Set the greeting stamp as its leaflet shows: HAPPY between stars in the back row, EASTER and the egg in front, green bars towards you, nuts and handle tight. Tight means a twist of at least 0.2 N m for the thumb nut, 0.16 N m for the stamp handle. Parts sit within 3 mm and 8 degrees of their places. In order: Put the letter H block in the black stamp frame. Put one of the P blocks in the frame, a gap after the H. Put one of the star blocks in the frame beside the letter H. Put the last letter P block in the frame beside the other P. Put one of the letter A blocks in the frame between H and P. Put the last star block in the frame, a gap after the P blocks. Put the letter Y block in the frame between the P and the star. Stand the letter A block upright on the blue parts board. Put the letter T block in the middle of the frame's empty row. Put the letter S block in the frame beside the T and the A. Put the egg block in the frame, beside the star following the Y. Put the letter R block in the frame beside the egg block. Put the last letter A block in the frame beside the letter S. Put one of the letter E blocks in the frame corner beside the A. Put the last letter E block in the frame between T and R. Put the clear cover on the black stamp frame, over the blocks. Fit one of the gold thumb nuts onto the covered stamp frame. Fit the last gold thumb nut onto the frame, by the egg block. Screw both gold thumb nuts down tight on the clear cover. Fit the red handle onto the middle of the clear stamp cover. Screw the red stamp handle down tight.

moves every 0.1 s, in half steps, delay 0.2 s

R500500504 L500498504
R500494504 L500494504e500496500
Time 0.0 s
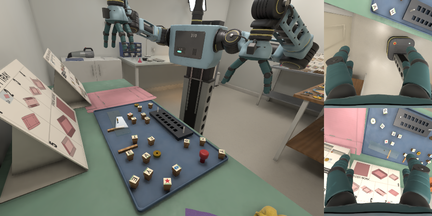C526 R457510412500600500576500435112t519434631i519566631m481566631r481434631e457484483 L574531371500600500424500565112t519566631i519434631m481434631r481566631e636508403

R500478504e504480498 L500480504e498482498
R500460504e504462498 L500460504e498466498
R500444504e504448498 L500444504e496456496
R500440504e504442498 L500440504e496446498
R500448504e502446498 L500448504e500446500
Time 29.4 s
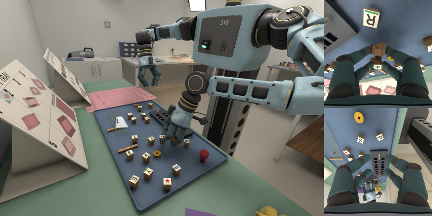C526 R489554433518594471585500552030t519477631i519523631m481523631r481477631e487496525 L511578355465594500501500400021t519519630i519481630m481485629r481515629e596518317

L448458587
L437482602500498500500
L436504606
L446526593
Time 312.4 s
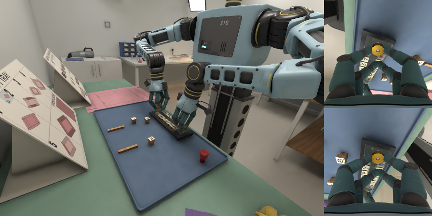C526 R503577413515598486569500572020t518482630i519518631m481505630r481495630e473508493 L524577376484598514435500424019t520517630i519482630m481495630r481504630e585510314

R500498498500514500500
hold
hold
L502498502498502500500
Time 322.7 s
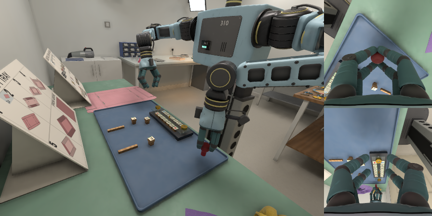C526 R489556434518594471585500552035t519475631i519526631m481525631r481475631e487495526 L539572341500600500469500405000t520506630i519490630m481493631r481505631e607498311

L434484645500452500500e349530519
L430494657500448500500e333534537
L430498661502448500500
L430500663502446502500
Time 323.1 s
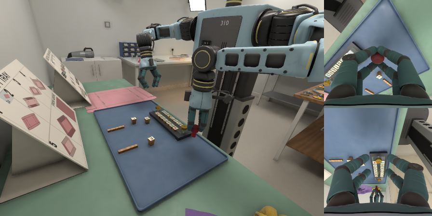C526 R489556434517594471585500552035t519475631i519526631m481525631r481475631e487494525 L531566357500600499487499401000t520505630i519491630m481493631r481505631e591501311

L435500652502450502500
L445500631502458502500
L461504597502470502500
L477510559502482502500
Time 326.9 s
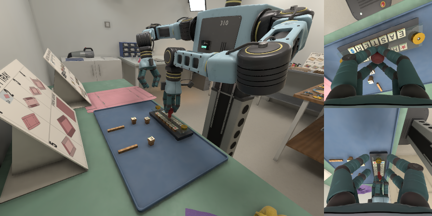C526 R489556434518594471585500552035t519475631i519526631m481525631r481475631e487494526 L514571394500600500518500402000t519505630i519490630m481493631r481505631e555511330

L506502501500652500500t499495497i500510496m500512495r500488494
L506502501500656500500t499494497i500511495m500513494r500487493
L506502501500658500500
L506502499500660500500i500511495r500486493
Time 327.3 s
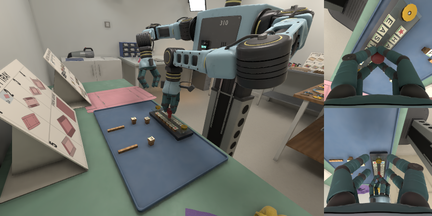C526 R489557434518594471585500552035t519475631i519526631m481525631r481475631e487494526 L514571395500600500453500412000t519505630i519491630m481493631r481506631e554507330

L506502499500660500500
L506502499498660500500
L504502500498658500500
L504502500500660500500e490472503
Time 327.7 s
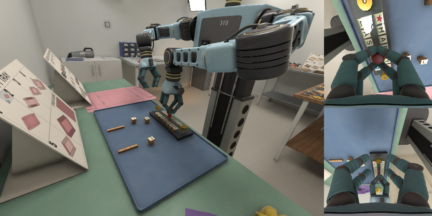C526 R489557434518594471585500552035t519475631i519526631m481525631r481475631e487494526 L514571395500600500402500478000t520505630i519491630m481494631r481506631e553503330

L504502500500660500500
L504502500500660500500
L504502500500658500500
L504502500500658500500
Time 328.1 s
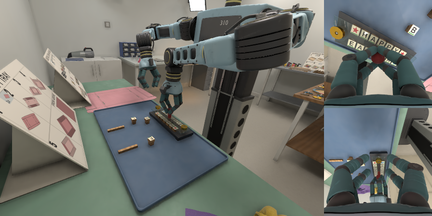C526 R489556434518594471585500552035t519475631i519526631m481525631r481475631e487494526 L514571395500600500420500560000t520505630i519491630m481494631r481506631e551499330

L504502500500660500500
L504502500500660500500
L504502500500660500500
L504502500500658500500
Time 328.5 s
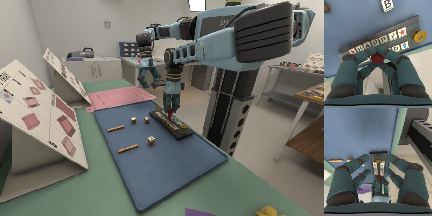C526 R489557434518594471585500552035t519475631i519526631m481525631r481475631e487494526 L514571395500600500494500600000t520505630i519491630m481494631r481506631e550495330

L504502500500658500500
L504502500500660500500
L504502500500660498500
L504502500500660500500
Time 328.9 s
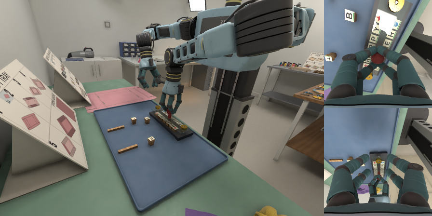C526 R489556434518594471585500552035t519475631i519526631m481525631r481475631e487494526 L514571395499600500572500570000t520505630i519491630m481494631r481506631e550493331

L504502500500656500500e493480507
L504502502500644500500
L504502502500626500500
L504502502500586500500
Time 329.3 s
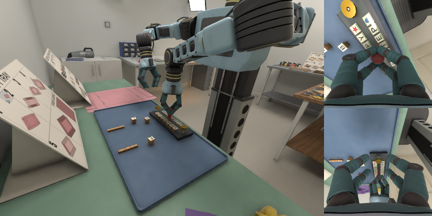C526 R489557434518594471585500552035t519475631i519526631m481525631r481475631e487494526 L514571395500600500600500490000t520504630i519491630m481494631r481506631e549490331

L504502502500548500500
hold
hold
hold
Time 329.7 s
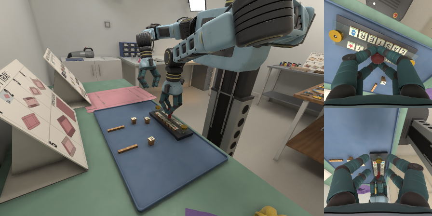C526 R489557434518594471585500552035t519475631i519526631m481525631r481475631e487494526 L514571395500600500580500440000t520504630i519491630m481494631r481506631e548488332

hold
hold
Lt499499499i500507497m500507496r500492496
Lt499506501i500499500m500497499r500503499
Lt499511501i500493501m500490500r500510500
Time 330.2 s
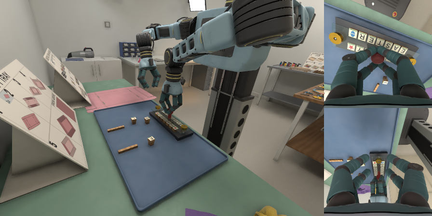C526 R489556434518594471585500552035t519475631i519526631m481525631r481475631e487494526 L514571395500600500578500438000t520504630i519491630m481494631r481506631e548488332

Lt499512501i500492501m500489500r500511500
L504500502500500500500t499510501i500492501m500489501r500512501
Lt500504501m500492501
Li500499500m500498500r500502500
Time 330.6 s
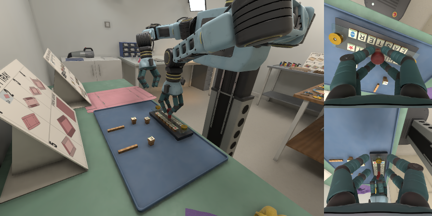C526 R489557434518594471585500552035t519475631i519526631m481525631r481475631e487494526 L514572395500600500578500438014t519515631i519485631m481485631r481514631e548488332

L502500498500498500500t500499500m500501500r500499500
L502500498500484500500
L504500500500464500500m500502500
L504498500500428500500
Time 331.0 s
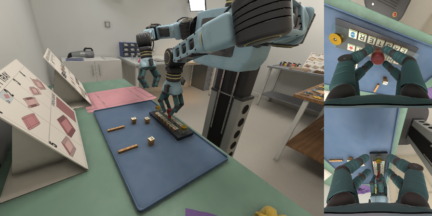C526 R489556434518594471585500552035t519475631i519526631m481525631r481475631e487494526 L514571395500600500578500438018t519518631i519483631m481482631r481518631e548488332

L502498500500394500500
L502498500500370500500
L502500498500358500500
L502500498500354502500
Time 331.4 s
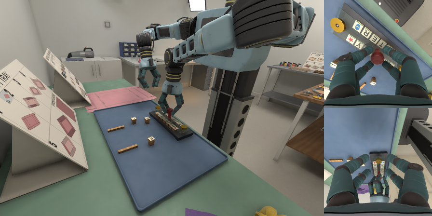C526 R489556434518594471585500552035t519475631i519526631m481525631r481475631e487494526 L514571395500600500596500474018t519517631i519483631m481483631r481517631e548489332

L502500500500352502500
L504500500500352502500
L504500500500352500500
L504500500500352500500e504514498
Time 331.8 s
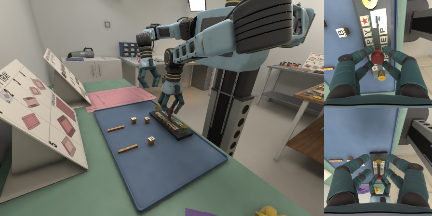C526 R489556434518594471585500552035t519475631i519526631m481525631r481475631e487494526 L514571395500600500586500550018t519517631i519483631m481483631r481517631e549492331

L502498500500352500500
L502498500500352500500
L502500500500352502500
L502500500500352502500
